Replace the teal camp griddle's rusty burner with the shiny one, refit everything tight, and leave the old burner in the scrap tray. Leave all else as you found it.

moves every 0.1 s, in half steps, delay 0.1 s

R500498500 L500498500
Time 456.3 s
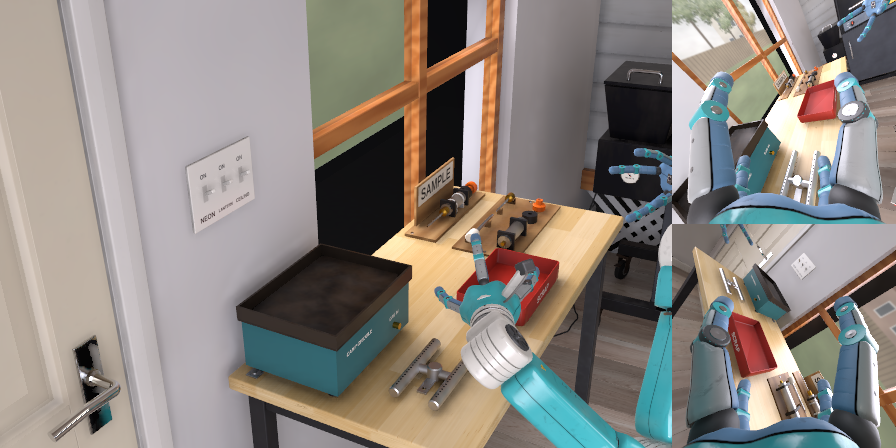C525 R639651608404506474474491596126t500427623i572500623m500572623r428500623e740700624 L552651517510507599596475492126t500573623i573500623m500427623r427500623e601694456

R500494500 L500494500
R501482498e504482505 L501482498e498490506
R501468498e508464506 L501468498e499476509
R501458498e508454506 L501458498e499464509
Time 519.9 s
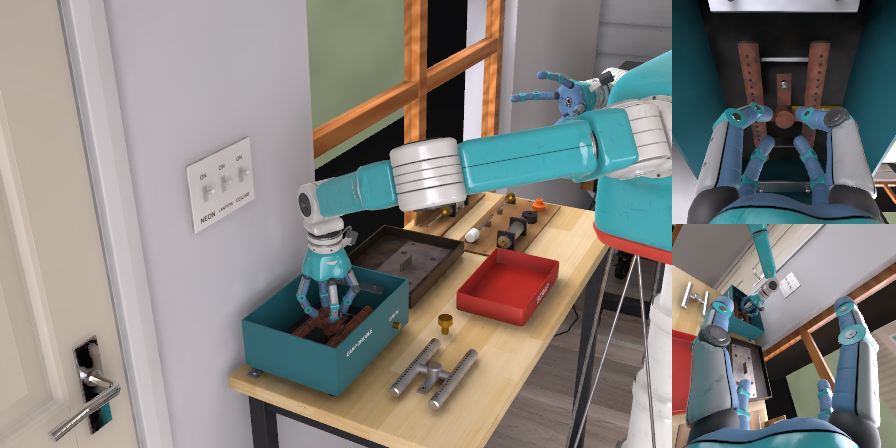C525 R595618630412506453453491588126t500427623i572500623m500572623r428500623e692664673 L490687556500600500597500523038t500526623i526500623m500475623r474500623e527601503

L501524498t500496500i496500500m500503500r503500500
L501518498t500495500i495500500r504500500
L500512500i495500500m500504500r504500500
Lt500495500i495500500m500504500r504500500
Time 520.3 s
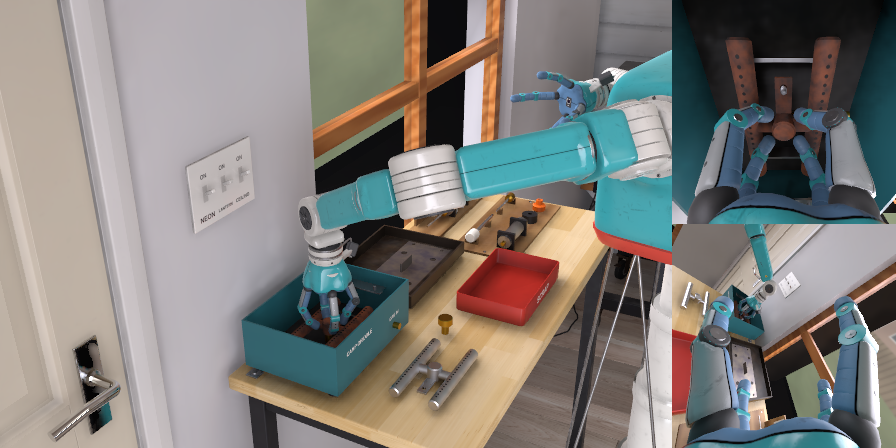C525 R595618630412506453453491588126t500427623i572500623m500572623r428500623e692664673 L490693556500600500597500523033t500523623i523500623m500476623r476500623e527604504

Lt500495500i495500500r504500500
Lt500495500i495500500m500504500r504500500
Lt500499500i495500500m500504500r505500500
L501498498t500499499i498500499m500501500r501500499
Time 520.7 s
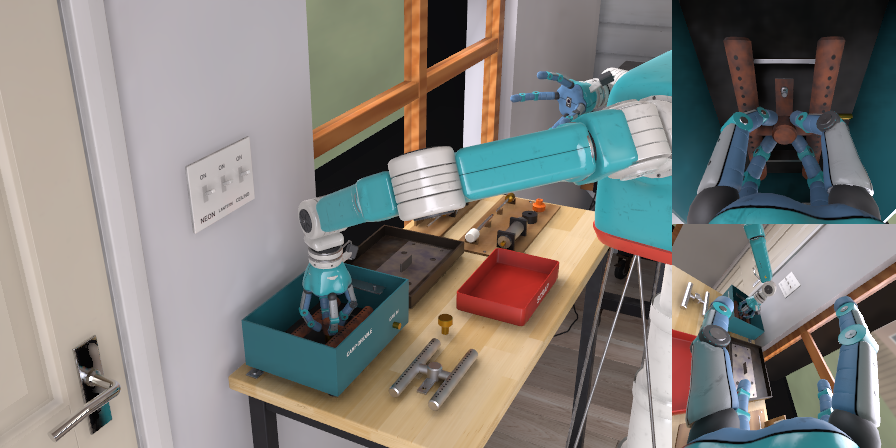C525 R595618630412506453453491588126t500427623i572500623m500572623r428500623e692664673 L489694556500600500597500523025t500518624i518500624m500481623r480500624e527605505

Lt500484491i478500487m500521489r522500488
Lt500471480i462500468m500537471r538500470
Lt500464469i456500451m500544454r544500453
L503486500t500466470i457500453m500542456r544500454
L503470500t500467471i457500454m500542457r544500455
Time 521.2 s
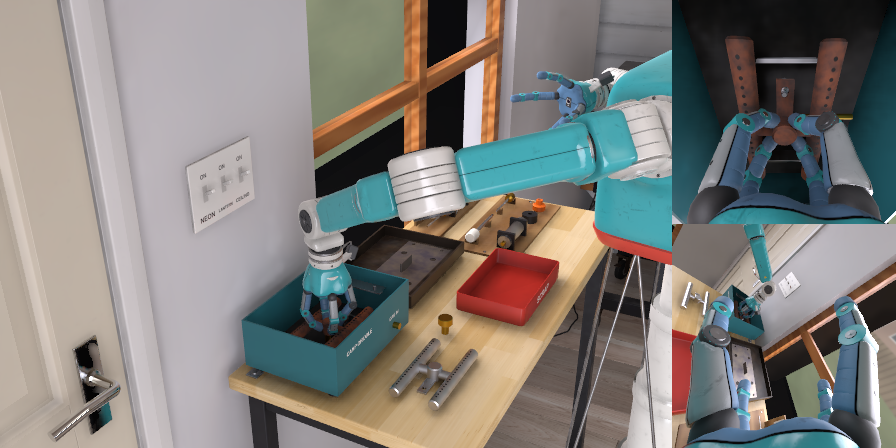C525 R595618630412506453453491588126t500427623i572500623m500572623r428500623e692664673 L489694556500600500597500523019t500515622i515500622m500483621r482500622e527605505

L503454500t500467472i458500455
L503442500
L509426501
L520408510
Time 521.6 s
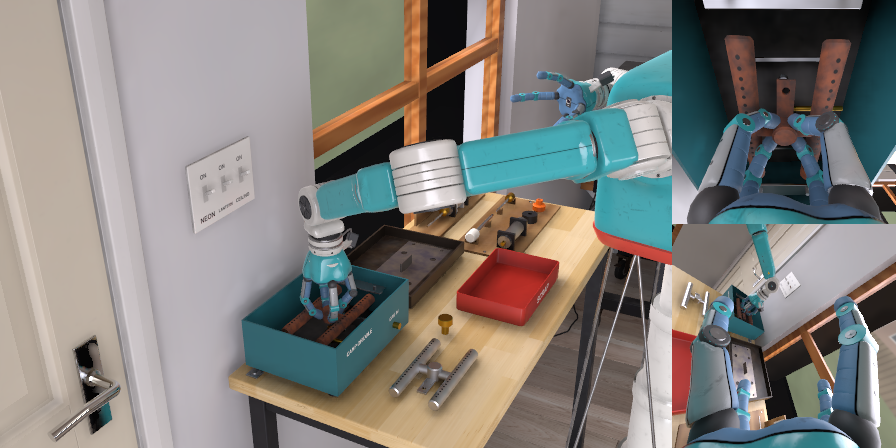C525 R595618630412506453453491588126t500427623i572500623m500572623r428500623e692664673 L490684556500600500597500523018t500515621i515500621m500483621r482500622e528598501

L544418521
L573450535
L592480546
L597494550
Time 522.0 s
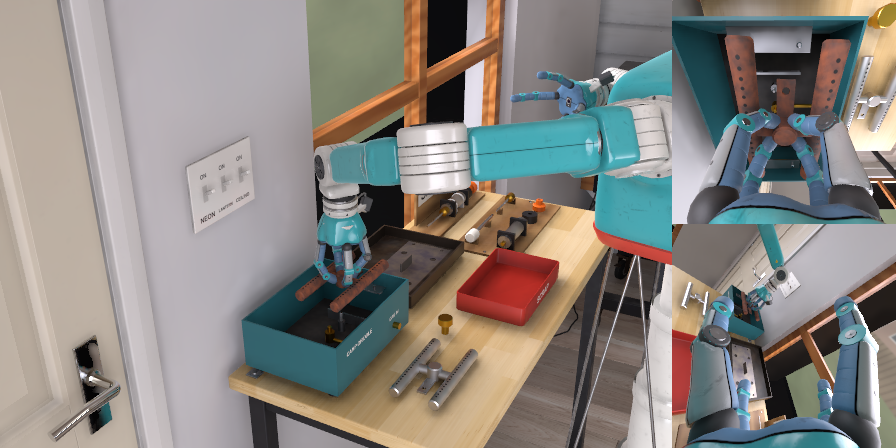C525 R595618630412506453453491588126t500427623i572500623m500572623r428500623e692664673 L502671562500600500597500523018t500515621i515500621m500483621r482500622e529593499

L599496551
L600496549500500500500e491500530
L601496548
L600498549500500500500
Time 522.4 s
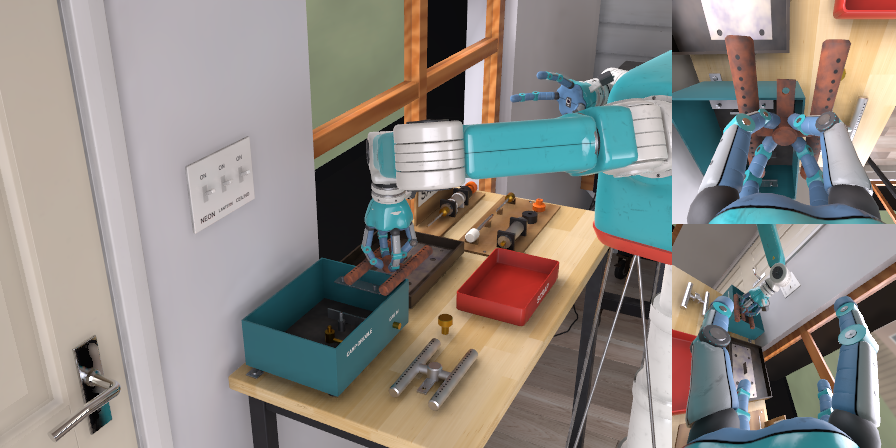C525 R595618630412506453453491588126t500427623i572500623m500572623r428500623e692664673 L523670573500600500597500523018t500515621i515500621m500483621r482500622e527593505

L600498549
L600496549
L598502548
L598516548
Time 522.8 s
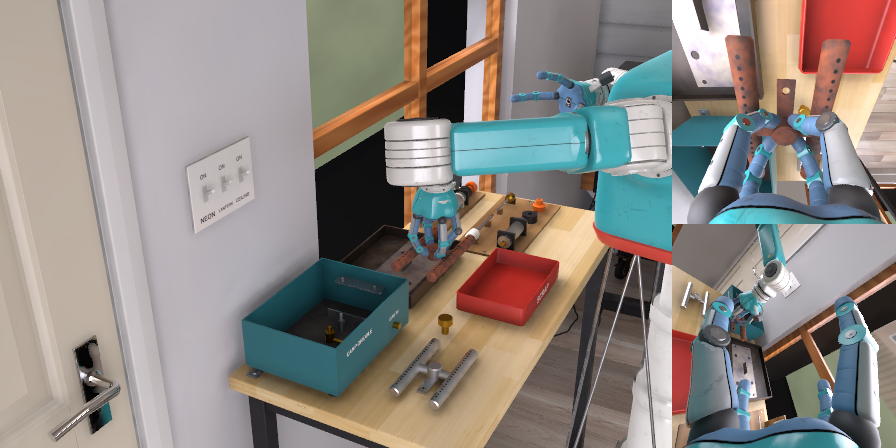C525 R595618630412506453453491588126t500427623i572500623m500572623r428500623e692664673 L545671584500600500597500523018t500515621i515500621m500483621r482500622e524598519

L596528549
L592536546
L589540544e517546590
L587542543
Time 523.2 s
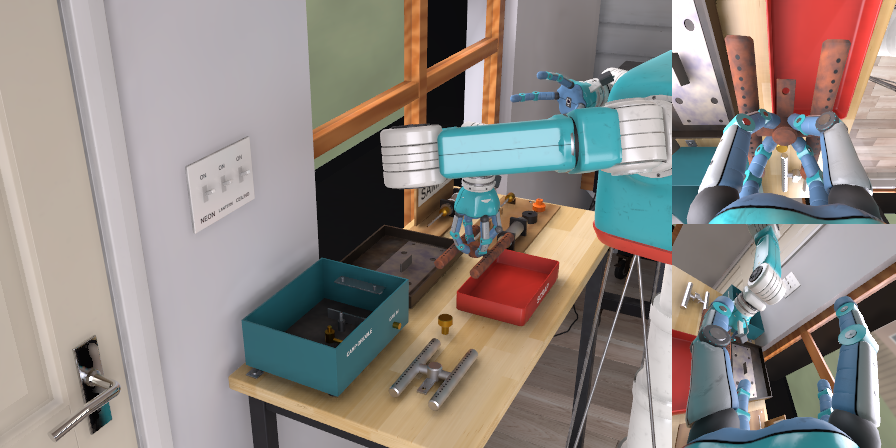C525 R595618630412506453453491588126t500427623i572500623m500572623r428500623e692664673 L565678594500600500597500523018t500515621i515500621m500483621r482500622e526608539

L573540535i458500457
L551536522
L526524511
L510510503
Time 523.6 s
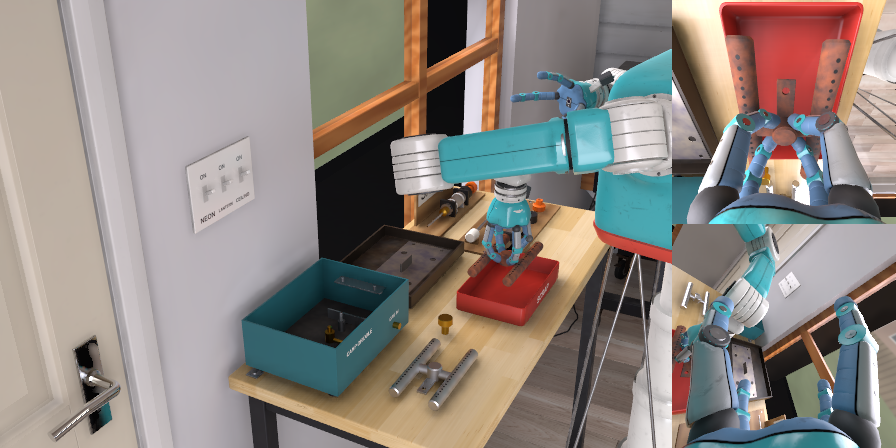C525 R595618630412506453453491588126t500427623i572500623m500572623r428500623e692664672 L579687601500600500597500523018t500515621i515500622m500483621r482500622e530616550

hold
L501498498
hold
L500496500
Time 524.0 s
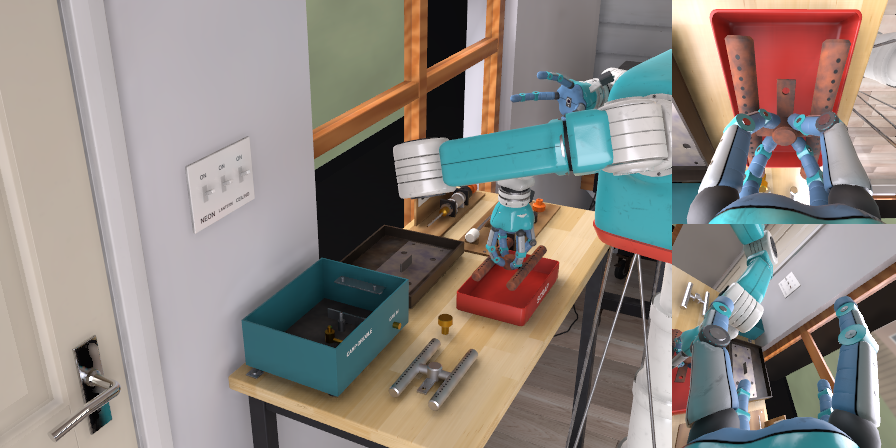C525 R595618630412506453453491588126t500427623i572500623m500572623r428500623e692664673 L580688601501600500597499523018t500515621i515500622m500483621r482500622e531617550

hold
L500504497500498500500
L501520496499496502500t500467473m499542456
L502536494
L502546497500496500500
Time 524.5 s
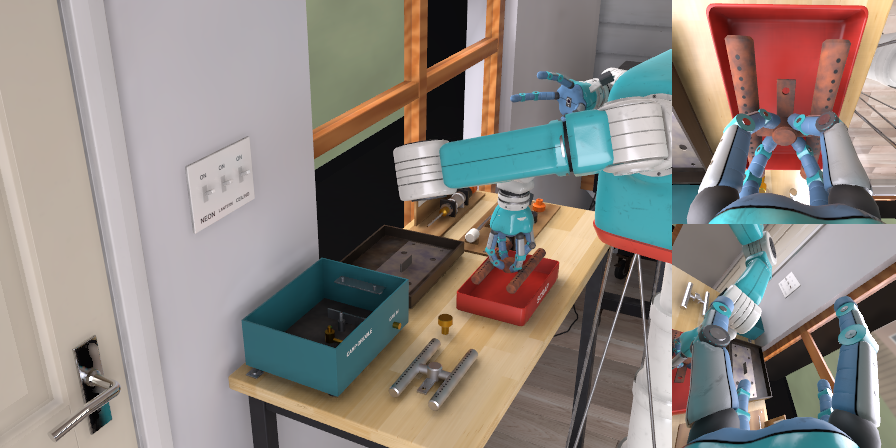C525 R595618630412506453453491588126t500427623i572500623m500572623r428500623e692664673 L580691600500600499597500524018t500515621i515500622m500483621r482500622e531620550

L501546498
L501536498
L501524498
L501516498
